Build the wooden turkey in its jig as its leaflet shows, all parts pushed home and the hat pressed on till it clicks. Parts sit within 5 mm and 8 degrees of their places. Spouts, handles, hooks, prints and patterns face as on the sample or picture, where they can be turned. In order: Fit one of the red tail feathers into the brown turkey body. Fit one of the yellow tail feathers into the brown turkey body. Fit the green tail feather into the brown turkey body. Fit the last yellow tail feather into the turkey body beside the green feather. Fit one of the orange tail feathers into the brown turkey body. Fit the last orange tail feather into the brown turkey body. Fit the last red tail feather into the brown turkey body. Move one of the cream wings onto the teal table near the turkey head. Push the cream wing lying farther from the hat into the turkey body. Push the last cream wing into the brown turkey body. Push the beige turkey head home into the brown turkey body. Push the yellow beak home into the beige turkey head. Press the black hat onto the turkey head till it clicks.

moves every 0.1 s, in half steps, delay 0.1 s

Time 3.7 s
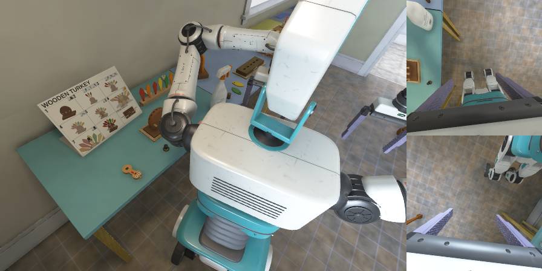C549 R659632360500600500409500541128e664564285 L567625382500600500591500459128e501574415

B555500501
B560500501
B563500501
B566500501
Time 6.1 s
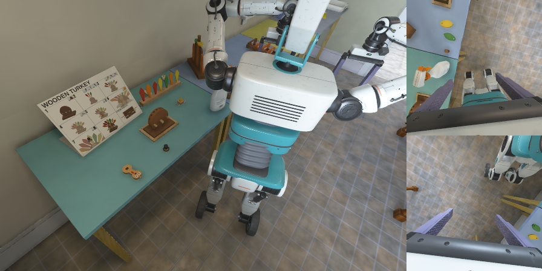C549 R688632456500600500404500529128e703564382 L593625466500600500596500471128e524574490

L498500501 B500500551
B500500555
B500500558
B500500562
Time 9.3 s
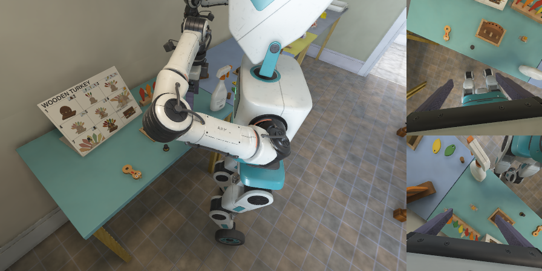C549 R495632487500600500488500401128e567563515 L502625392500600500511500599128e490574321

B500500532
L499500502 B500500527
B500500522
B500500516
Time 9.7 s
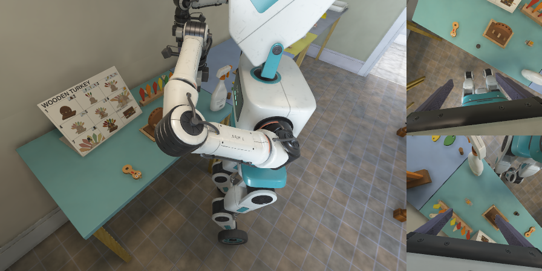C549 R487632479500600500498500400128e555563513 L502625385500600500502500600128e497574313

R501500502 B500500511
B500500506
hold
hold
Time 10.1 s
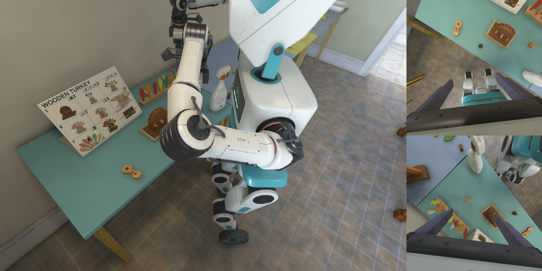C549 R484632477500600500501500400128e550564513 L502625383500600500499500600128e500574310

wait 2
R495506503498508499500 L499514496500496500500
R490512506494520500500 L497532489501488498460
R480522511487536501500 L495558478499478498460
R471530515484548500460 L496582470499470498460
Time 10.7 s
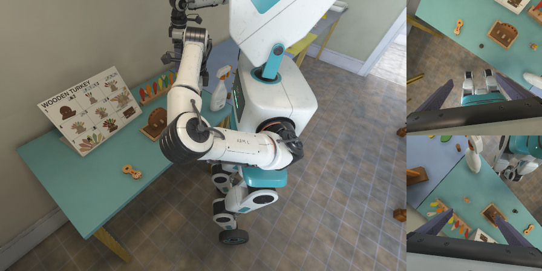C549 R483633477500600498494498400128e550565513 L502628382500600500495500600128e500576308

R466536518482556497460 L493598465499462498460
R464536518480560497460 L489604462500458500460e502540459
R462536517480560497460 L490596466499460502460
R462536519482560497460 L493578471501466502460
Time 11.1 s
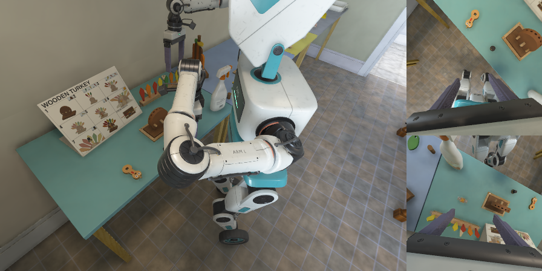C549 R477639480499599486459487410115e549569516 L501646376502600499472501596086e500584300

R461536521482560497460 L495554480501476502460
R461536521483560495460 L497532487499486502465
R461536521483560495478 L499514496499494502500
R459536520483558495500
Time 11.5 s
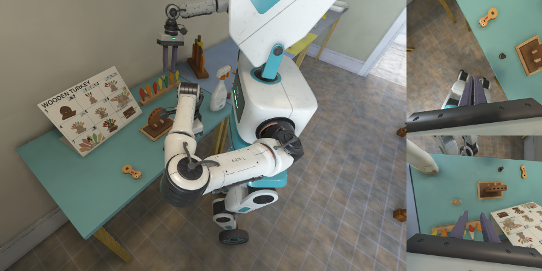C549 R468648485491596473419477446026e547574518 L499662370500600500450500587000e500590295

R459536520481558493500
R459536520482560491500
R459538522482560491500
R458536524481560493500
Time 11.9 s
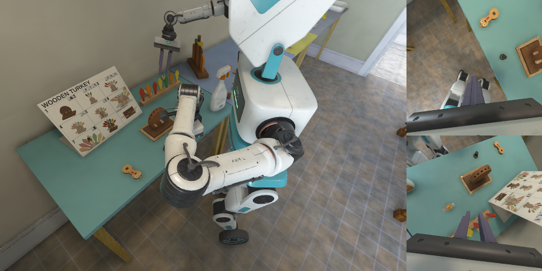C549 R459657490483592465403478490025e543577519 L499663370500600500449500586000e500590295

R457536524481560493500
R457538524482558491500
R459540522484554492500
R463544521486548492500
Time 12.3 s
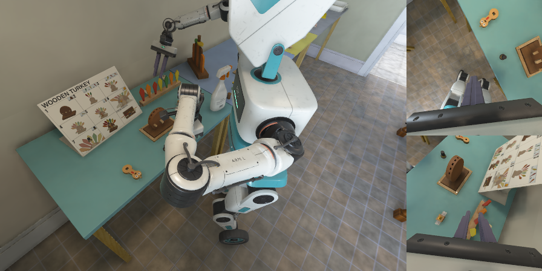C549 R449665495473589462408487537025e539580518 L499662370500600500449500586000e500590295

R473548518489536495500
R482554512492524498500
R492554506496512499500
R498550501500504500500
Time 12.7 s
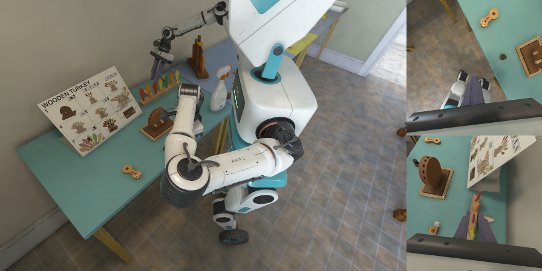C549 R443676499466587463422496563025e534585518 L499662370500600500449500586000e500590295

R500536500
R500520500
R500508500
hold
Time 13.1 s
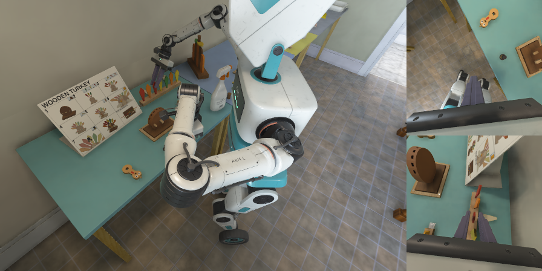C549 R443684499466587464423496564025e531589518 L499662370500600500449500586000e500590295

hold
R500500500500500500475
hold
hold
hold
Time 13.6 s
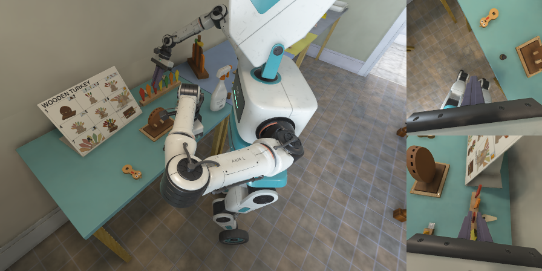C549 R443684499466587464423496564005e531589518 L499663370500600500449500586000e500590295

hold
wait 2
R500492500
R501480498
R503462488502500499500
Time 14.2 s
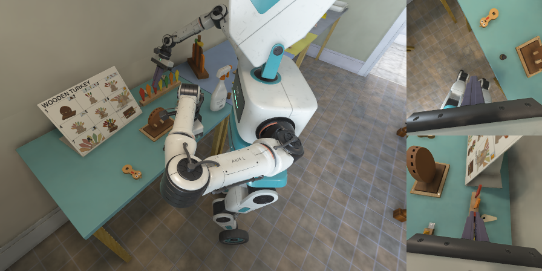C549 R443684499466587464423496564004e531588518 L499663370500600500449500586000e500590295

R505450474503500495500
R510446447508498486500 L501500498
R512450423513498481500e466420441
R511454404515498481500e461420430
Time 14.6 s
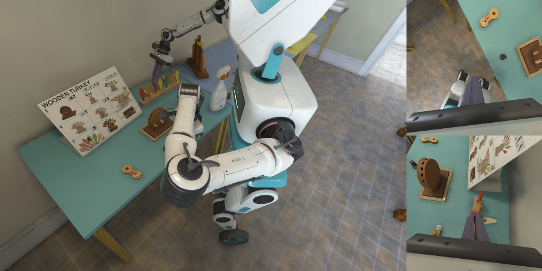C549 R444674493470589467423498564004e531580515 L499662370500600500449500586000e500590295

R511456395513500481500e466444439
R510458393513500483500e471470453
R506458392512498487500e470486463
R504458391509500488500e467496467
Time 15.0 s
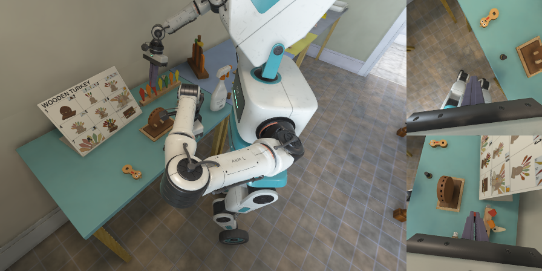C549 R446664471483596478422501563004e524566501 L499663370500600500449500586000e500590295

R502460389506500491500e465504468
R502464389506500493500e463512469
R501468393505502497500e458518470
R501478401e458532479
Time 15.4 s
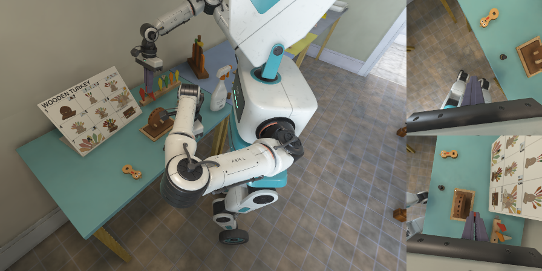C549 R447656449489598484422502563004e516566493 L499663370500600500449500586000e500590295

R502490414500500500500e457552491
R502500438499500502500e466552497
R501508463e479538501
R504510485e491522504
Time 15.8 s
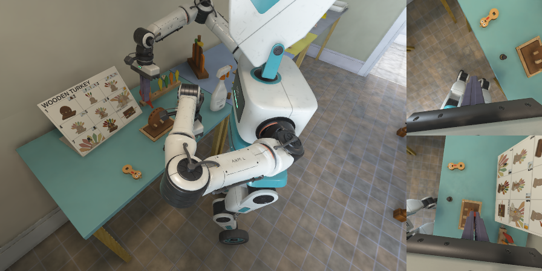C549 R448652429490599487423501563004e507575490 L499663370500600500449500586000e500590295

R503510497e497508503
Re499502502
hold
hold
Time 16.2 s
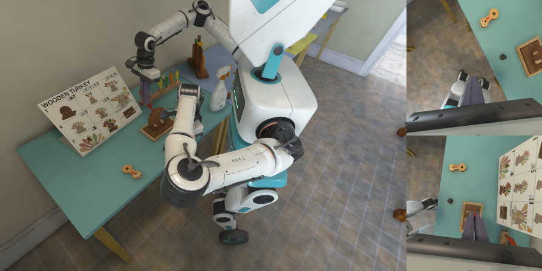C549 R448654426489598486423500564004e506578490 L499662370500600500449500586000e500590295

R502502501
R502506501
R502510501
R503512503
R505514505502502501500
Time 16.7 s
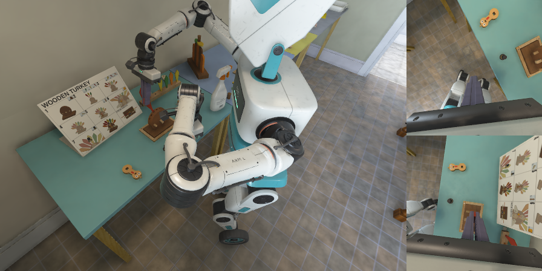C549 R448656426489598486423500563004e506578490 L499663370500600500449500586000e500590295

R505518505
R505520505500500500500
R506526508
R506526508
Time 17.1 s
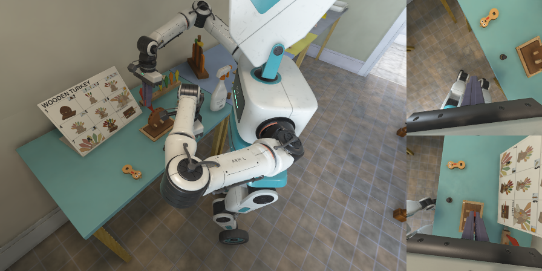C549 R449659427488598487423499564004e506579491 L499662370500600500449500586000e500590295

R505524505
R503518505
R505520505
hold
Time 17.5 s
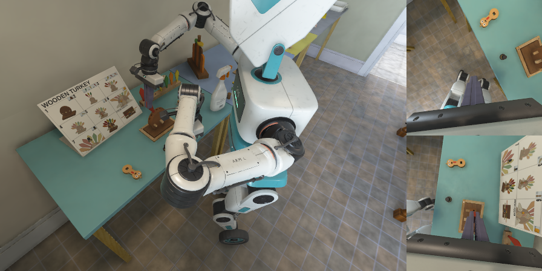C549 R450662428488598486423499564004e506580492 L500662370500600500449500586000e500590295

hold
R503518505
R503514505
R501508502
R501504502501500496521e496506499
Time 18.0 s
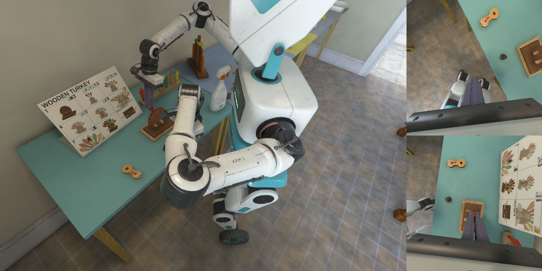C549 R450662428488598486423499564004e506580492 L500663370500600500449500586000e500590295

R501502502e496506499
Re498502499
hold
R502502501502500501500
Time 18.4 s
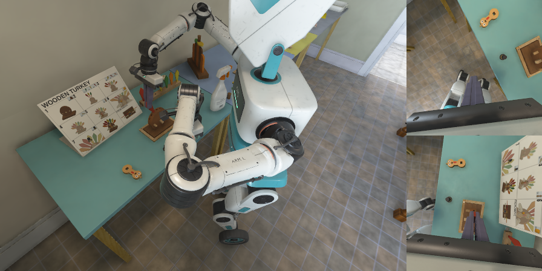C549 R450662428489598486423500564008e506581493 L499662370500600500449500586000e500590295

hold
R499496498
R497488497
R493476494
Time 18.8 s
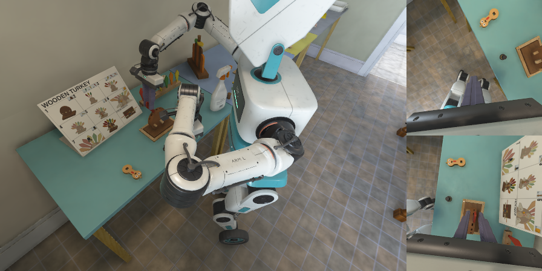C549 R450662428489599487423500564025e506581492 L499662370500600500449500586000e500590295

R491456494500498500500
R489444501501496498500
R490452530499492498500
R492468560497488497500e521514539
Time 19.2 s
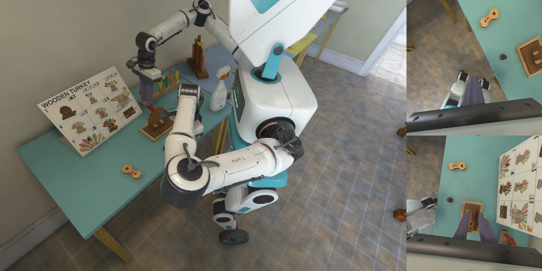C549 R449653427489599487422500563025e506577490 L499662370500600500449500586000e500590295

R497488588492486498500e535514555
R503508606488488497500e550506561
R506518611484492500500e557512565
R504526611481496503500e559512559
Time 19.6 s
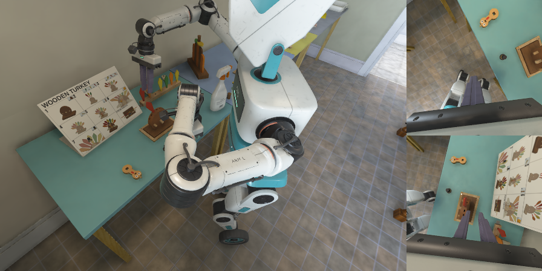C549 R448650445493598480417505555025e514579501 L499663370500600500449500586000e500590295

R504532611480500505500e560518555
R503532608479502509500e559528553
R503534608480504511500
R503538608482506514500
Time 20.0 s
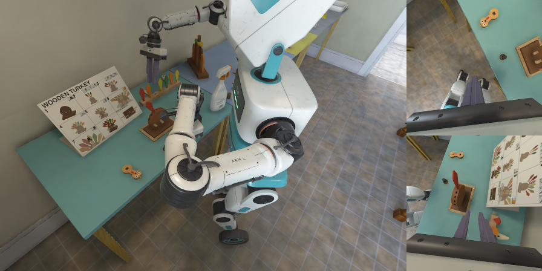C549 R449656469489593465416510553025e528584514 L499662370500600500449500586000e500590295

R502540610488510515500e552542537
R500540610492512514500e545534526
R501542599497512512500e527520515
R502550587502512507500
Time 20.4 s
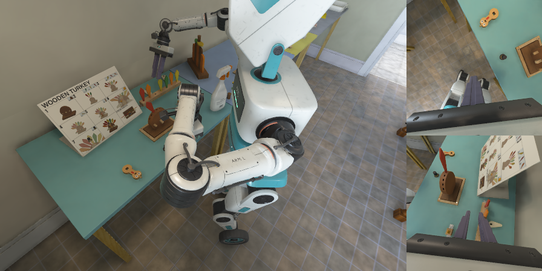C549 R449664491478587456418508557025e539594523 L499663370500600500449500586000e500590295

R500552562503508503500
R502558540504506499500e486504496
R499554520e481498493
R498544506e481498493
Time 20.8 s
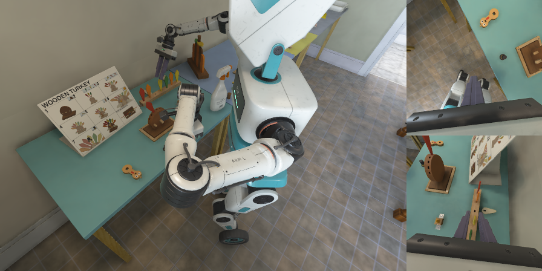C549 R449677508471586458422504563025e540596524 L499662370500600500449500586000e500590295

R500534500e485498494
R500520500e491498496
R500508500e497496497
Re498498499
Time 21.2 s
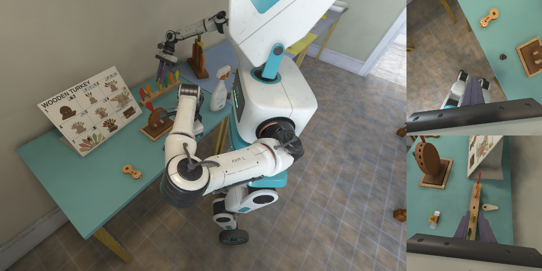C549 R449684509471587459423504563025e536596522 L499663370500600500449500586000e500590295

hold
hold
R500502500500500500475
hold
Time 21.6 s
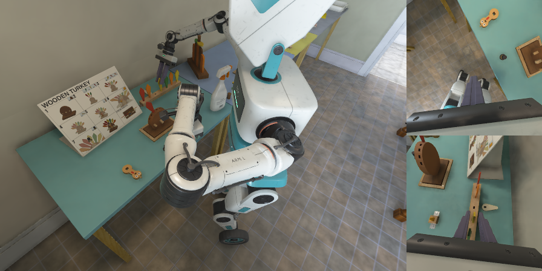C549 R449684509471587459423504563025e536596522 L499663370500600500449500586000e500590295

hold
hold
hold
hold
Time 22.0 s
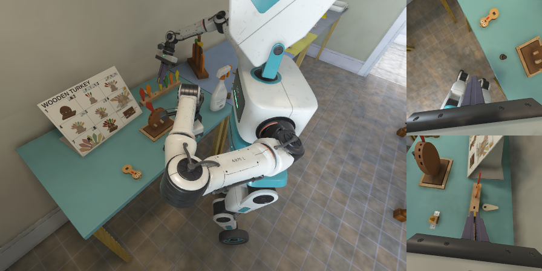C549 R449685509471587459423504563004e536596522 L499663370500600500449500586000e500590295

R499498502
R499490502
R500480500
R502464492504502499500
R507452481509502498500
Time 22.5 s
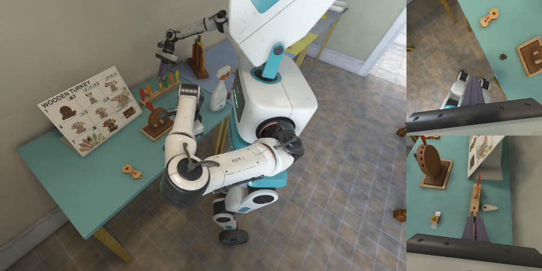C549 R449681509471587460423504564004e537595522 L499663370500600500449500586000e500590295

R514450456518504494500
R520454433525504492500
R518456416527504491500
R519458406525506492500
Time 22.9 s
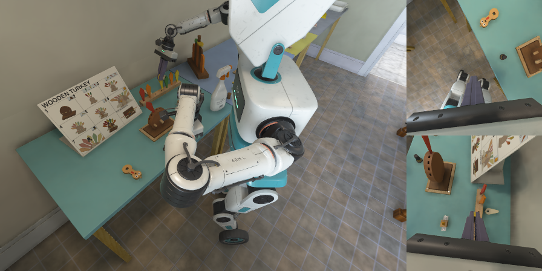C549 R452672500473592472424498565004e541584521 L499662370500600500449500586000e500590295

R517460397520506495500
R512460391513502497500
R507460388502500499500e479456455
R505462386494500500500e486490482
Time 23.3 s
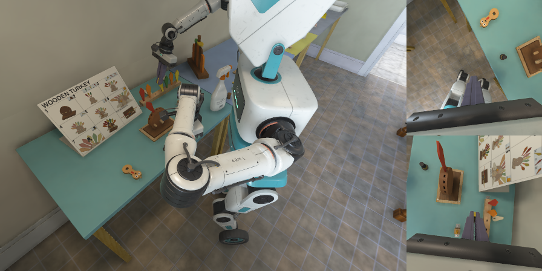C549 R455663478475596488426489567004e536565508 L499663370500600500449500586000e500590295

R504462383484496506500e492506500
R501460385477494510500e497504503
R499464392471494509500
R498472404471494509500
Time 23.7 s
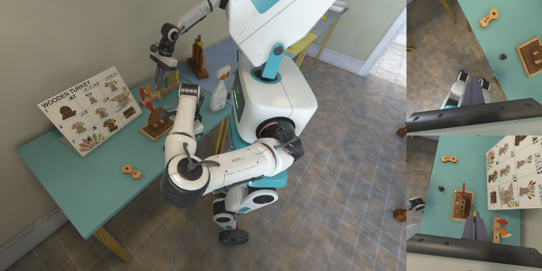C549 R456653449471593476425494566004e533563505 L499662370500600500449500586000e500590295

R498486429477494508500
R500496454484496506500
R499504479
R500508494496500501500
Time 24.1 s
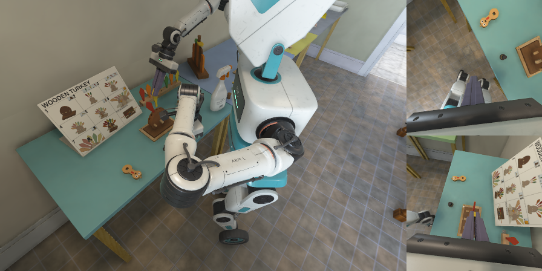C549 R456651435468587462423499564004e532564505 L499663370500600500449500586000e500590295

R500506500
hold
hold
hold
R500504500
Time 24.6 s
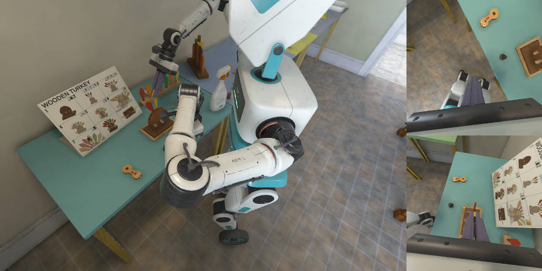C549 R456652435468586461423500564004e532565506 L499663370500600500449500586000e500590295

R500506500
R500510500
R500514500501500498500
R500516500
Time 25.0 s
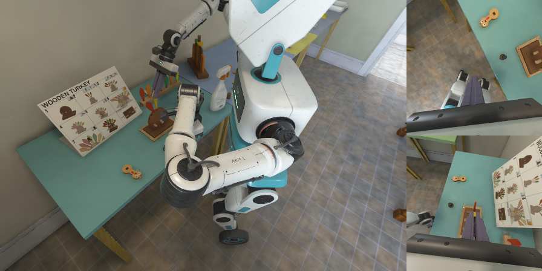C549 R456653435468586461423500564004e531566506 L499663370500600500449500586000e500590295

R498518499
R500522500
R500526500
R500528500
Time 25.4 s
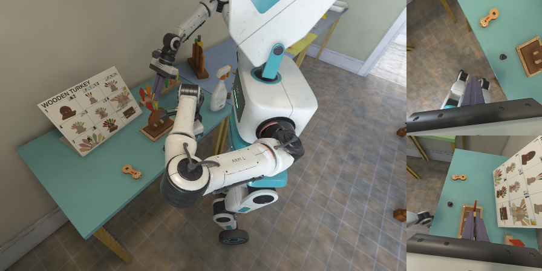C549 R456657435469587461423501564004e529566505 L499662370500600500449500586000e500590295

R500524500
R500518500
R499520502
R499522502
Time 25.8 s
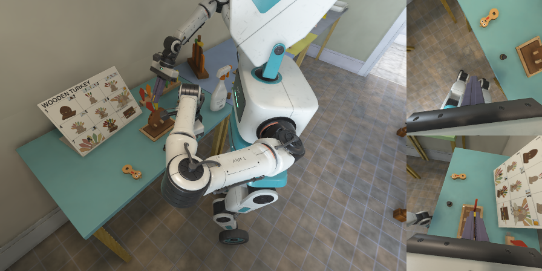C549 R456660435468586461423500564004e528567505 L500662370500600500449500586000e500590295

hold
hold
R501518502
R501514502
R501508502
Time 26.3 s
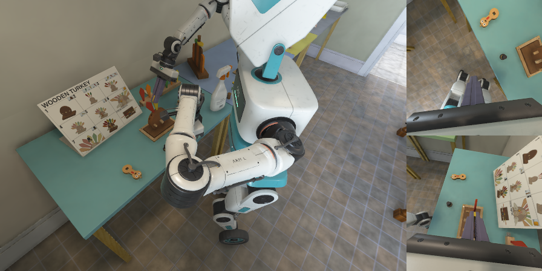C549 R456660435467586461423500564004e528567505 L500663370500600500449500586000e500590295

R501504502503500497521
hold
R502502501
R500500500
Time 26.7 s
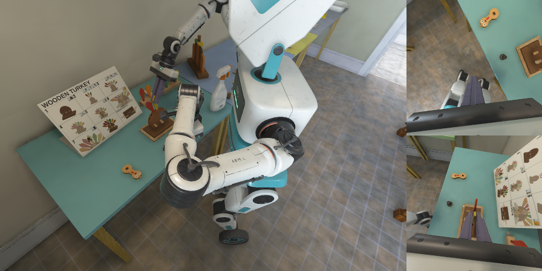C549 R456660435469587461423501564021e528567505 L499663370500600500449500586000e500590295

R498496499
R498486499
R499472502
R502454509
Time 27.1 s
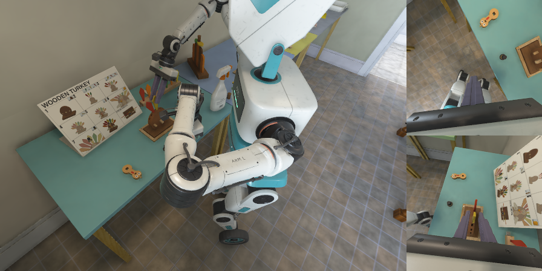C549 R456659435469587462423500564025e528566504 L499662370500600500449500586000e500590295

R505446520
R512460551503498497500
R515484583508498494500
R513508607511500490500
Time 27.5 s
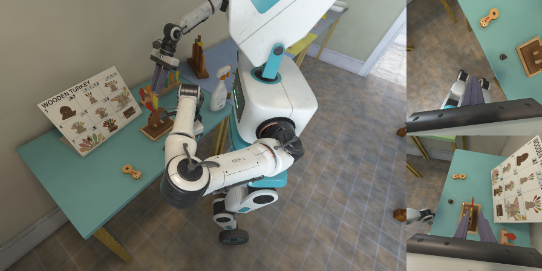C549 R458649443470588463423500563025e535567509 L499662370500600500449500586000e500590295

R510526618511500488500
R505536623513500489500
R500540626515500490500
R500542626518500488500e501526513
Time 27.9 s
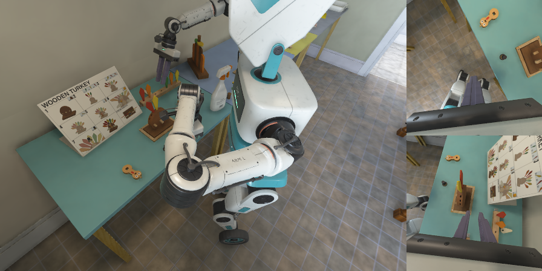C549 R459654469477593470422501563025e542574517 L499662370500600500449500586000e500590295

R498546626520500487500e490520506
R497546628522502485500
R496546625524502486500
R498548617526500486500
